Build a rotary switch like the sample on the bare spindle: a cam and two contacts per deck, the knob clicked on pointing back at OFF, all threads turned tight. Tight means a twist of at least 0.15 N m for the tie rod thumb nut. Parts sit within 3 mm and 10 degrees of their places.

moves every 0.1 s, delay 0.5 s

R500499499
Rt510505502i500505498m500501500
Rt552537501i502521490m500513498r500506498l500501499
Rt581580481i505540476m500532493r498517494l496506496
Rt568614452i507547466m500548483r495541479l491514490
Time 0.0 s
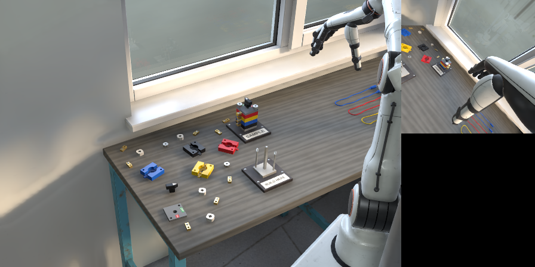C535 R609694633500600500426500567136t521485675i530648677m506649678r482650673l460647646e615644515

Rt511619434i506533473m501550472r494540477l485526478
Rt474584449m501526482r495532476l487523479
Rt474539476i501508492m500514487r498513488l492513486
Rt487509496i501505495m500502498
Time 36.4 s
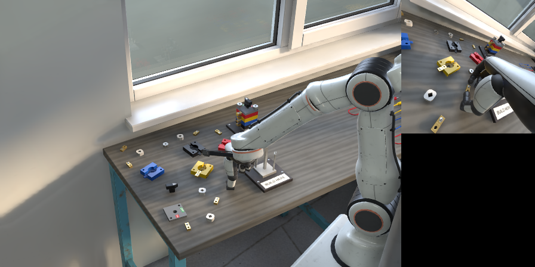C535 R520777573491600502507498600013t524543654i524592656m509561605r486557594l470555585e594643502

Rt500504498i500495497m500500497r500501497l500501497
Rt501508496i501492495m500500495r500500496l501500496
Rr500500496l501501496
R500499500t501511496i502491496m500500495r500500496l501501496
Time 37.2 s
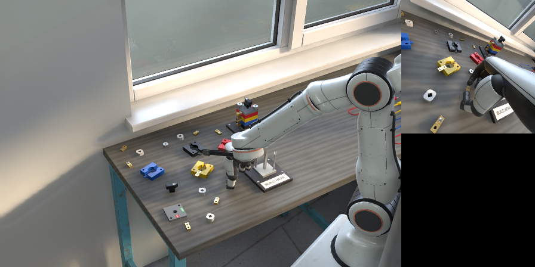C535 R520777573491600502506499600009t525543655i525586657m509562602r486557591l470556582e594643502

R470484525498516488500m500500496r499501496l500501497
R469490527497517488500m500501497l500501497
R470497527497517489500
R474503524497515490500m500502498r500502498l500501499
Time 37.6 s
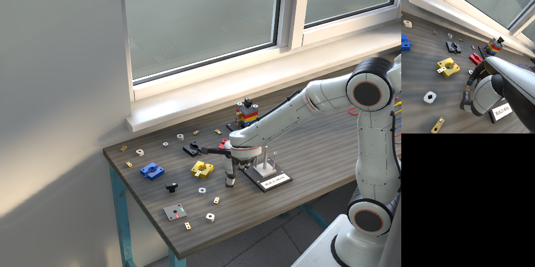C535 R519775574492600502508499600009t525544655i526586657m509562596r487557586l471557577e593643502

R482507517497511493500
R491508509498505496500
R498505504500502499500r499502499
R500502502
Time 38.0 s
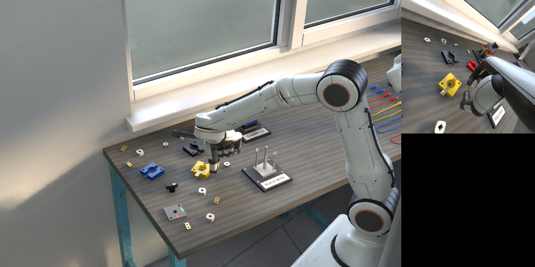C535 R508769584507600499530498595009t525544655i526586657m509562591r486558581l469558574e576650510

hold
hold
hold
hold
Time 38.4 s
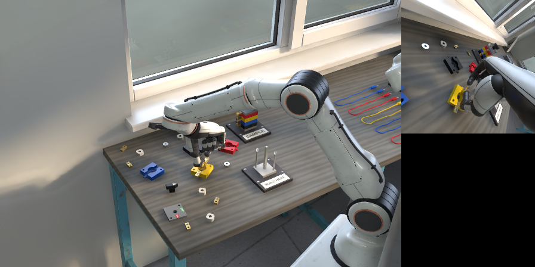C535 R501771591518598492545499589010t525544655i526586657m509564589r486560580l469559572e560662519

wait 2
R501500500
R501502501
R501503501
R501502501500499500500
R500501500
R500500500500500500500
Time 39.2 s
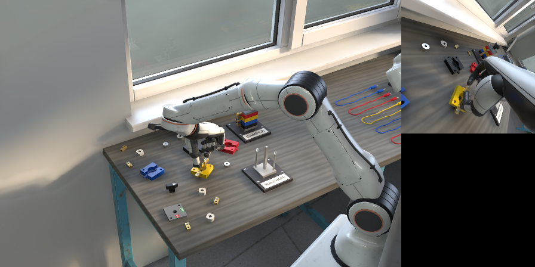C535 R500772592518598493546498589010t525544655i526586657m509564589r485561579l469560572e559662520

R500500500501500501500
R501499500502500504500
R501499500503499507500
R502499500504499509500
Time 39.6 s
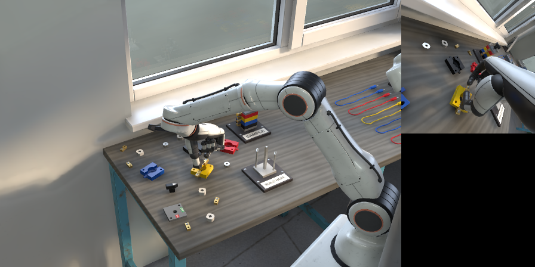C535 R500773592518598493545498589010t525544655i526586657m509564589r485561579l469560572e559663520

R502500499505499511500
R502499499505499511500
R503499499504499510500
R503500499504499510500
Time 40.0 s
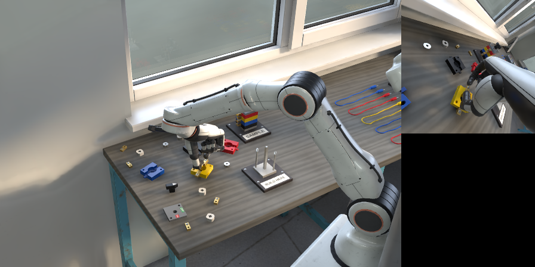C535 R500773592516599494545498589010t525544655i526586657m509564589r485561579l469560572e560662520

R502502499503499508500
R502503499502500504500
R501499500500500499500
hold
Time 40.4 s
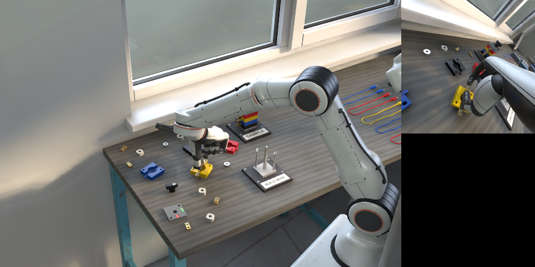C535 R499774593501600501544498590010t525544655i526586657m509564589r485561579l469560572e566657517

hold
hold
hold
hold
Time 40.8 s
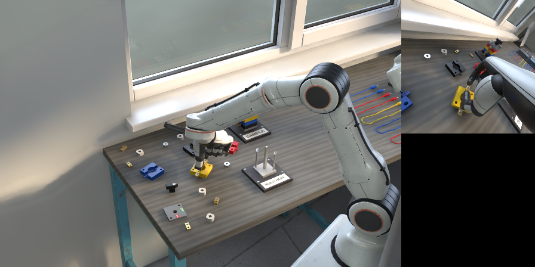C535 R500774593490599506543499590010t525544655i526586657m509564589r485561579l469560572e571654515

R501496500499500499500
R501492500498501496500
R500490501495502488500
R499492500492502482500
R498497499492502484500
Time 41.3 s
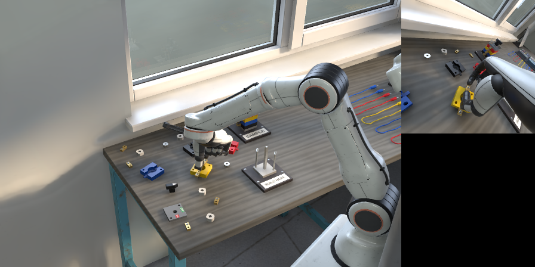C535 R499774593492600505543499590010t525544655i526586657m509564589r485561579l469560572e570654515

R499502499495501490500
R501503500497500495500
hold
R501500500
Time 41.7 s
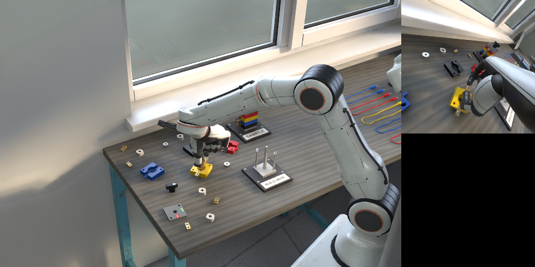C535 R500771593504600500544498590010t525544655i526586657m509564589r485561579l469560572e568656516

hold
hold
hold
hold
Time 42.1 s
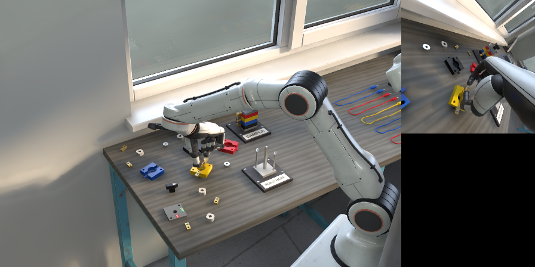C535 R500771592517598493545499589010t525544655i526586657m509564589r485561579l469560572e560662520

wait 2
R500499501499499497500
R498499502498497494500
R497500502498496492500
R497500501498496492500
hold
R500499500499499499500
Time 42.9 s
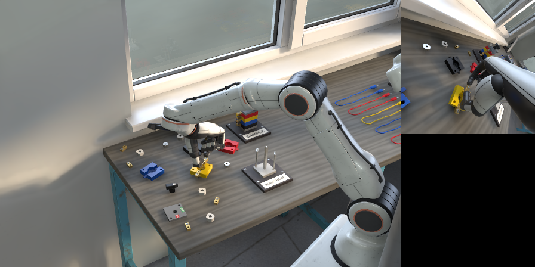C535 R500771592518598493545499589010t525544655i526586657m509564589r485561579l469560572e560662520

hold
hold
hold
R501500500
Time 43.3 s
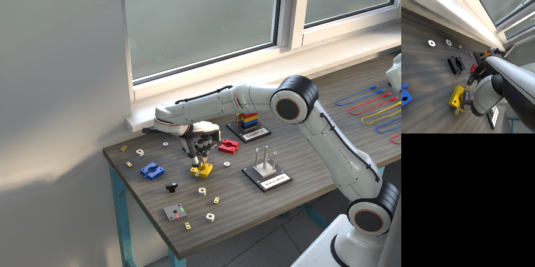C535 R499772593529595491540497592010t525544655i526586657m509564589r485561579l469560572e555666522

R501502500
R501503500
R501503500t502510496
hold
R500500500
R500499501501500503500
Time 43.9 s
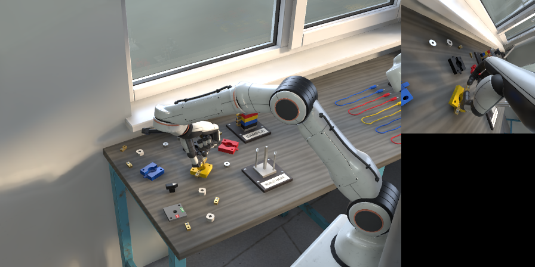C535 R499772593529595490540497592010t525544655i526586657m509564589r485561579l469560572e555667522

R500499500502499506500
R502499499503499508500
R502498499504499510500
R503499500504499511500
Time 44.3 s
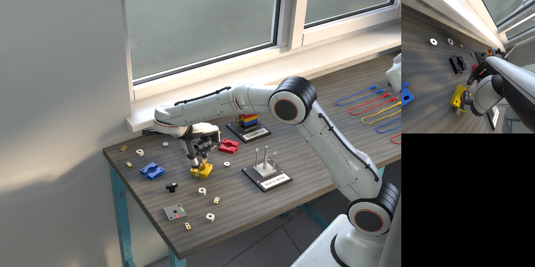C535 R499773593529595490540497592010t526544655i526586657m509564589r485561579l469560572e554667522

R503499500504499511500
R503500500504499510500
R502500499503499509500
R502502499502500507500
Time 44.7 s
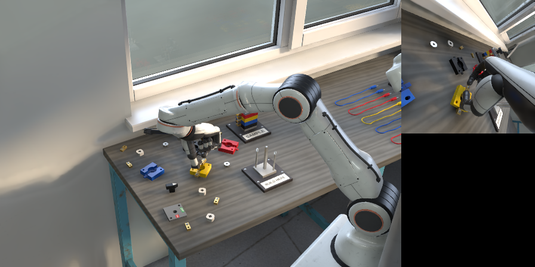C535 R499773593522597493539498592010t526544655i526586657m509564589r485561579l469560572e557664521

R502503499501501504500
R501499500500500500500
hold
hold
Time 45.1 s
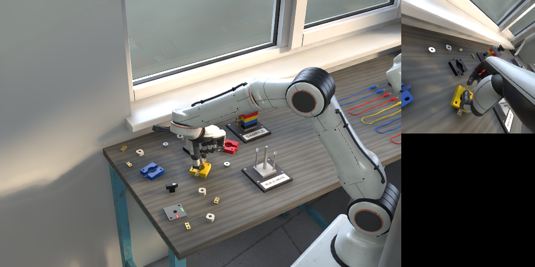C535 R498774593507600500538498593010t526544655i526586657m509564589r485561579l469560572e564658517

hold
hold
hold
R501496499499500498500
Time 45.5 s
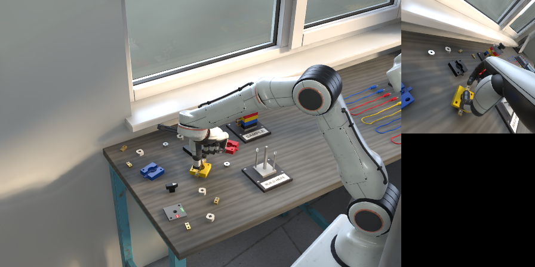C535 R498774593501600501538499593010t526544655i526586657m509564589r485561579l469560572e567656516

R501493500499500496500
R501492500497501492500
R501493500495502489500
R500496500496501490500
R500500500497501493500
R501502499
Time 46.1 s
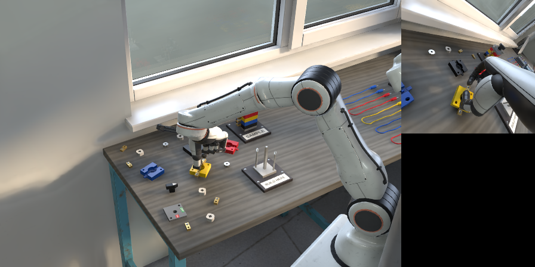C535 R498773593502600501537498593010t526544655i526586657m509564589r485561579l469560572e566656517

R501502500500500499500
hold
hold
hold
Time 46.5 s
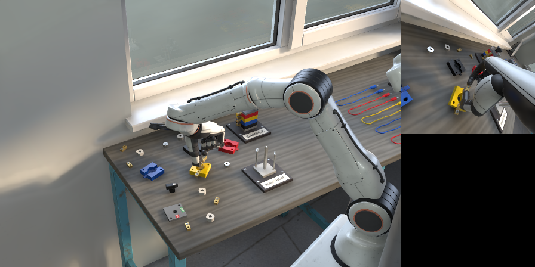C535 R499771593515599495539498592010t526544655i526586657m509564589r485561579l469560572e562660519

hold
hold
hold
R500499501501496504500
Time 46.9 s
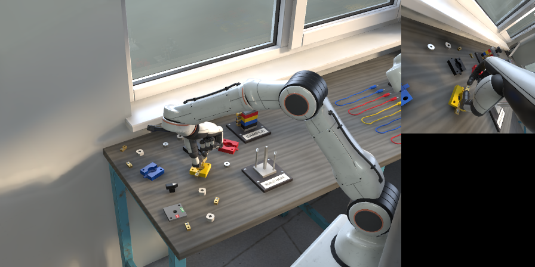C535 R499772593518598494539498592010t526544655i526586657m509564589r485561579l469560572e560662520

R500498501501492507500
R500498501502492509500
R500498501502492509500
R500499500501495506500
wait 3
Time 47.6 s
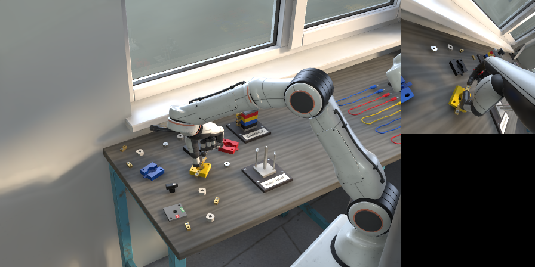C535 R498772593513599497532499595010t526544655i526586657m509564589r485561579l469560572e563659518

hold
R501500500
R501502500
R501503500
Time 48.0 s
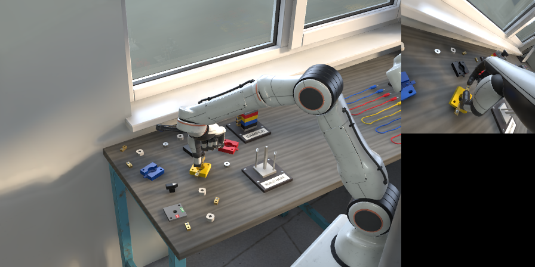C535 R498772594506600499527500596010t526544655i526586657m509564589r485561579l469560572e567656517

R501502500t499510496
hold
R500500500500500501500
R500500500501500503500
R501499500502499506500
R502499500503499509500
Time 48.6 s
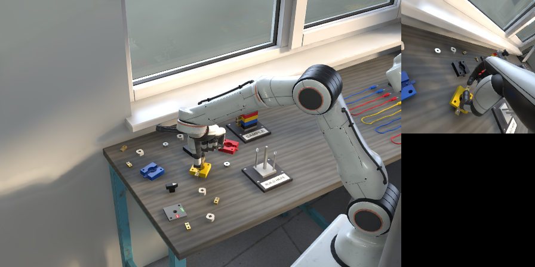C535 R498773594506600499527500596010t526544655i526586657m509564589r485561579l469560572e567656517

R503499500503499510500
R503500499503499511500
R502500499503499512500
R502500500503499511500
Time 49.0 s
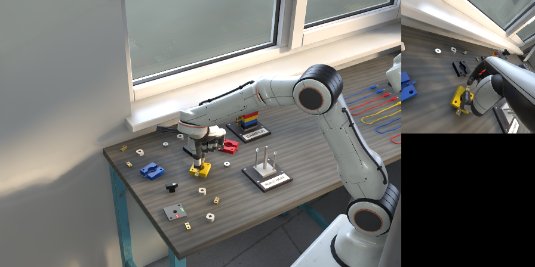C535 R497773594503600500526500596010t524544655i526586657m509564589r485561579l469560572e567656517

R503501500503499509500
R503502499502500506500
R502502499501501504500
hold
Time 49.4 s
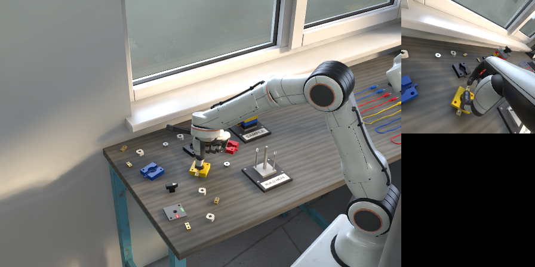C535 R497773594488599504525499597010t524544655i526586657m509564589r485561579l469560572e573652514

hold
hold
Rt501508497i501493497
Rt500503499i500497499
